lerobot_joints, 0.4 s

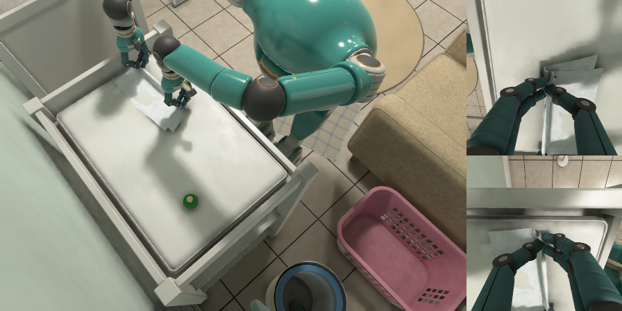R joints 122 96 -92 115 105 -83 -140, 450 -334 931, 1 0 -100, -100 -6 -1, 0, tips 0 -9 145, 12 4 146, -12 4 147. L joints 138 23 -92 82 -65 77 88, 434 -127 932, 0 0 -100, 100 6 0, 0, tips 0 10 145, 12 -2 146, -12 -3 147. Torso joints 393. Camera 686 422 1837, -26 -30 -92, -76 65 0
{"right_j1.pos": 122.5, "right_j2.pos": 96.1, "right_j3.pos": -92.4, "right_j4.pos": 114.9, "right_j5.pos": 104.8, "right_j6.pos": -83.4, "right_j7.pos": -140.2, "right_grip.pos": 0, "right_thumb_x.pos": 0.0, "right_thumb_y.pos": -9.0, "right_thumb_z.pos": 144.8, "right_index_x.pos": 11.5, "right_index_y.pos": 4.1, "right_index_z.pos": 146.0, "right_middle_x.pos": -11.5, "right_middle_y.pos": 3.8, "right_middle_z.pos": 146.9, "left_j1.pos": 137.8, "left_j2.pos": 22.6, "left_j3.pos": -92.2, "left_j4.pos": 82.3, "left_j5.pos": -65.3, "left_j6.pos": 77.4, "left_j7.pos": 87.8, "left_grip.pos": 0, "left_thumb_x.pos": 0.0, "left_thumb_y.pos": 9.7, "left_thumb_z.pos": 145.2, "left_index_x.pos": 11.5, "left_index_y.pos": -2.1, "left_index_z.pos": 146.3, "left_middle_x.pos": -11.5, "left_middle_y.pos": -3.1, "left_middle_z.pos": 147.0, "t1.pos": 393.0}

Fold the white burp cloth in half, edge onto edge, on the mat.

{"right_j1.pos": 122.3, "right_j2.pos": 97.7, "right_j3.pos": -92.1, "right_j4.pos": 117.0, "right_j5.pos": 104.8, "right_j6.pos": -83.4, "right_j7.pos": -139.6, "right_grip.pos": 20, "right_thumb_x.pos": 0.0, "right_thumb_y.pos": -21.7, "right_thumb_z.pos": 145.8, "right_index_x.pos": 11.5, "right_index_y.pos": 20.4, "right_index_z.pos": 146.7, "right_middle_x.pos": -11.5, "right_middle_y.pos": 20.8, "right_middle_z.pos": 146.7, "left_j1.pos": 138.2, "left_j2.pos": 22.8, "left_j3.pos": -92.1, "left_j4.pos": 84.3, "left_j5.pos": -65.3, "left_j6.pos": 76.9, "left_j7.pos": 89.5, "left_grip.pos": 20, "left_thumb_x.pos": 0.0, "left_thumb_y.pos": 21.6, "left_thumb_z.pos": 145.7, "left_index_x.pos": 11.5, "left_index_y.pos": -20.4, "left_index_z.pos": 147.0, "left_middle_x.pos": -11.5, "left_middle_y.pos": -20.7, "left_middle_z.pos": 146.8, "t1.pos": 393.0}
